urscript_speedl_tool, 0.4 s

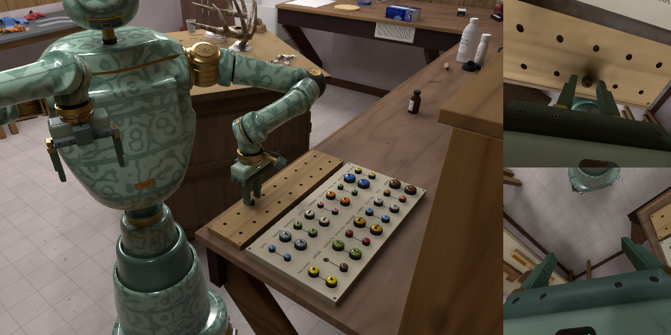R -355 462 733, 0 100 0, 89 0 45, 110. L -17 674 896, 0 100 0, -64 0 -77, 33. Base. Camera 699, -1 54 84, 100 3 0

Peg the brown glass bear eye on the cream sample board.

speedl(in_tool([0.000, 0.000, 0.000, 0.00, 0.00, 0.00]), a=5) # right
rq_move(0) # right
speedl(in_tool([-0.002, -0.001, 0.022, 0.00, 0.01, 0.00]), a=5) # left
rq_move(177) # left
set_base([0.000, 0.000, 0.000])
